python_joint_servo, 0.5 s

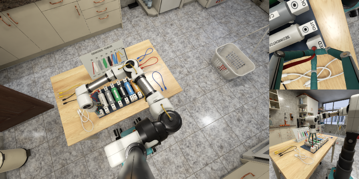R joints 83 2 -99 94 -99 81 146, 358 161 101, 0 1 -100, -60 80 0, 2, tips 0 -6 196, 7 4 197, -7 3 198. Torso joints 382. Base. Camera 40 -31 1121, 33 -16 -93, -44 -90 0
arm.servo_j([1.454, 0.041, -1.734, 1.633, -1.725, 1.410, 2.543])
arm.gripper.move(0.002)
arm.move_thumb(0.000, -0.006, 0.196)
arm.move_index(0.007, 0.004, 0.197)
arm.move_middle(-0.007, 0.003, 0.198)
torso.move(0.382)
base.move(0.000, 0.000, 0.000)

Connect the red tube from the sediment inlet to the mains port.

arm.servo_j([1.457, 0.036, -1.734, 1.629, -1.720, 1.423, 2.543])
arm.gripper.move(0.031)
arm.move_thumb(0.000, 0.014, 0.192)
arm.move_index(-0.018, -0.011, 0.188)
arm.move_middle(0.018, -0.011, 0.189)
torso.move(0.381)
